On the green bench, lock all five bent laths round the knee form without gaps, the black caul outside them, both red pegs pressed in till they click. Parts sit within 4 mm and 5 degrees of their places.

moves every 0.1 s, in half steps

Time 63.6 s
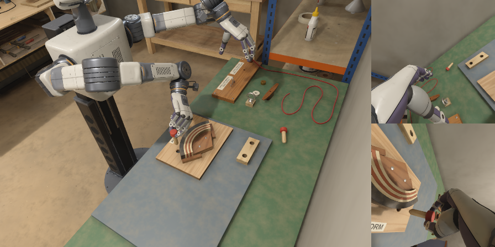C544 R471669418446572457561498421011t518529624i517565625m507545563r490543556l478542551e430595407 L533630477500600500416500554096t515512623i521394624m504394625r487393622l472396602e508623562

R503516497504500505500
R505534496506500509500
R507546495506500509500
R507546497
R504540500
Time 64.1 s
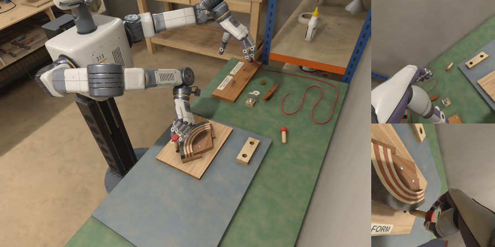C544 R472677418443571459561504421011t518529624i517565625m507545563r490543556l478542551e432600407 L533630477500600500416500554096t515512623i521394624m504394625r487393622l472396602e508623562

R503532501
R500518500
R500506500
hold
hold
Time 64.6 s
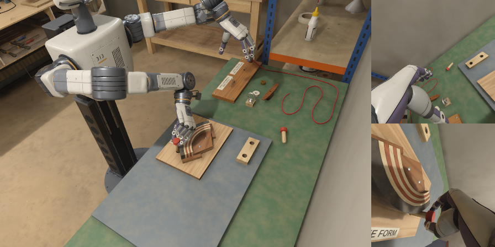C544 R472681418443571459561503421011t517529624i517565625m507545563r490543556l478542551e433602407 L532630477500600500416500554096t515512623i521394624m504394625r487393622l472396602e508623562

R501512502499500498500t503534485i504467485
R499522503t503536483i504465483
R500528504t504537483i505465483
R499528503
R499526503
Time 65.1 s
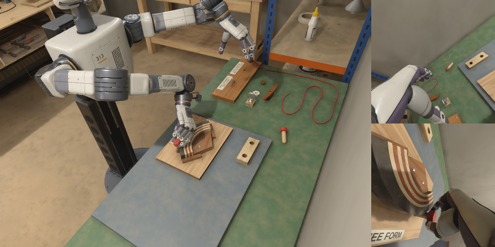C544 R472684418444571458561502421010t514530624i515565625m507545563r490543556l478542551e434604408 L532630477500600500416500554096t515512623i521394624m504394625r487393622l472396602e508623562

hold
Rt505536484
R497516499
R497508499
R497500499
hold
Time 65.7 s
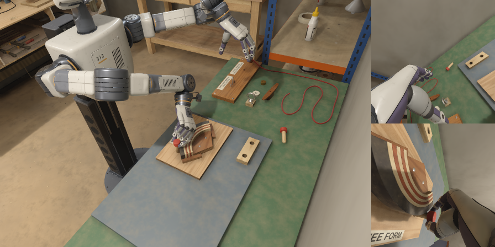C544 R472683418444572459561502421010t514530624i515565625m507545563r490543556l478542551e434604408 L533630477500600500416500554096t515512623i521394624m504394625r487393622l472396602e508623562

hold
R498502501
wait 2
R498500501t503530488i506469487
R499496498t502526491i504474490
Rt502522492i504477491
Rt501520494i504479493
Rt500519494i503481494
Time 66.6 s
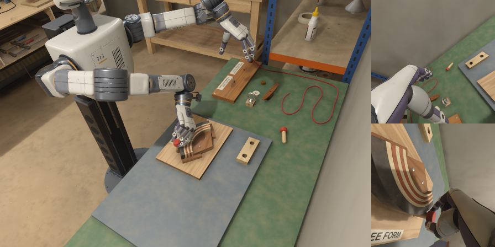C544 R472683418444572459561503421011t515529624i515565625m507545562r490543556l478542551e434604407 L533630477500600500416500554096t515512623i521394624m504394625r487393622l472396602e508623562

Rt500518494i503482494
Rt499517495i502483495
Rt500509498i502491498
R498502501t500500501i501500500
R498492501t500498500i500502500
R498474501t500496500i500504500
R500450500t500490499i500509499m500499503r500499502l500499501
R500430500t500488500i500513500m500499507r501497503l500500503
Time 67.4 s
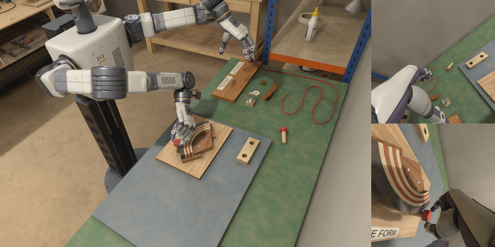C544 R472679418444572459561503421019t515524625i515570625m507545563r490543556l478542551e433601407 L533630477500600500416500554096t515512623i521394624m504394625r487393622l472396602e508623562

R500420500i500509500m500498508r500498506l500499503
R500420500t500496500m500499507r500499504l501498506
R500438500m500500505r500500503
R500466500r500500502l500500503
Rm500501502r500500502l500500502
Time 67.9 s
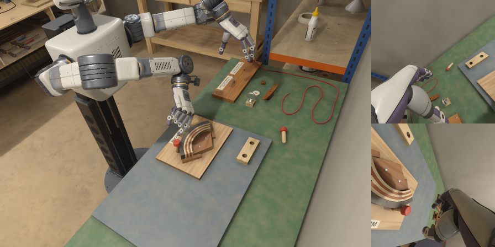C544 R472663418444572459561503421031t515515624i515579626m507543573r490540562l478539558e428592407 L532630477500600500416500554096t515512623i521394624m504394625r487393622l472396602e508623562

Rr500500502
Rr500500502
Rr500500502
Rr500500502l501500501 Li499500500m500507500r500502500
Li497500500m500533494r500520501l501508504
Li495500500m501556473r501552487l503537506
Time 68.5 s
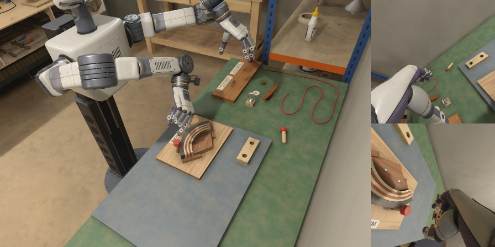C544 R472663418444572459561503421031t515515624i515579626m507544574r490540566l479539559e428592407 L533630477500600500416500554096t515512623i520394624m504404625r488398622l472397603e508623562

Li495500500m502552456r502563458l507561486
Lm502530460r502544447l506556457
Lm501509477r502516459l505528452
Lm501503491r501502485l501504470
Lm500500494r500500498l500499493
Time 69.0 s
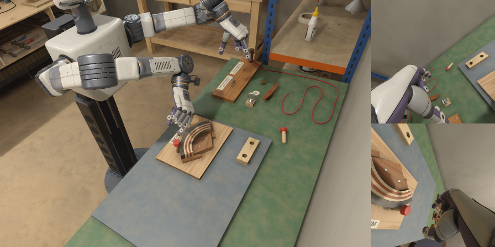C544 R472663418444572459561503421031t515515624i515579626m507544574r490540566l479539560e428592407 L533630477500600500416500554072t515512623i515395624m506457578r490460569l479461562e508623562

Lr500500498l500500498
Lr500499497
Ll500500498
Lr500500498
hold
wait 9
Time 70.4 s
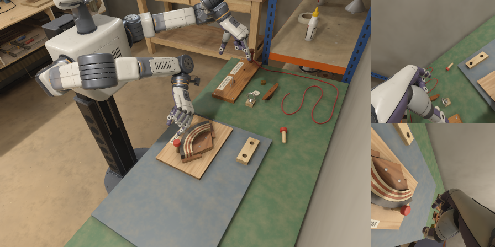C544 R472663418444572459561503421031t515515624i515579626m507544574r490540566l479539560e428592407 L533630477500600500416500554072t515512623i515395624m506456574r490460566l479461560e508623562

R497496499502498499500 L504502499t500499501i500502501
R480480489508494493500 L517518489496496501500t500488502i500517502
R460460475517490482500e426448450 L533538476493492503500t500488501
R442442463523488476500e386428432 L549558461487488505500t500486501i500513500
R433434458526486474500e365440423 L559568453485486506500i500509499
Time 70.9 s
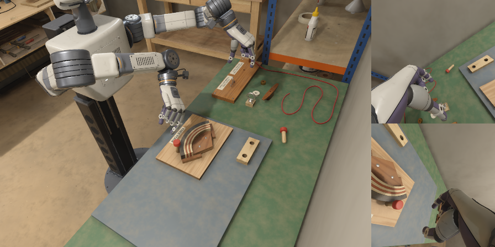C544 R465655413455582464567504425031t515515624i515579626m507544574r490540566l479539560e416584399 L540637471497600494413501549049t515498627i515412625m506456574r490460566l479461560e509626561

R431432457528484474500e349468414 L566574450483484507500t500496499i500510500
R433432456528484474500e341492415 L572578449483484505500t500498498i500506500
R433432456528484474500e331510424 L573580447483484505500t500492499i500505500
R433434456528484474500e330532432 L572580449483484505500t500490500
R433436456528484474500e334556442 L570578448483484505500t500497500i500505500
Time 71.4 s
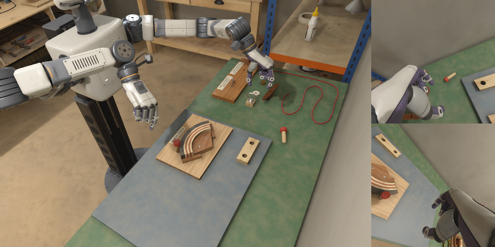C544 R451641405477595478576504435031t515515624i515579626m507544574r490540566l479539560e378582380 L555654460494598481408501538036t515490624i515421625m506456574r490460566l479461560e509636553

R435438455528486474500 L570578448483484505500t501485499i502518497m500500498r500499498l500499498
R440442459525488477500 L570578448483484505500t500497500i500499500m500501500r500499500l500499500
R447450465522488480500 L572580449483484505500t500499500i500498500r500500501
R458460472517490484500 L569578453483484505500t499503500i498490501m500500501r500500501l500500501
R468468479513492488500 L564574455483484505500i499496500
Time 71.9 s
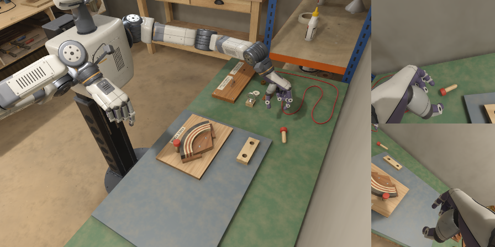C544 R437627396498600497584500445031t515515624i515579626m507544574r490540566l479539560e347598373 L573675446492594466403501525030t515485624i515423625m506457574r490460566l478460560e507644539

R481480486508496493500 L550574463487488505500
L538570472490490502500
L522560485
L512552493
L504532499
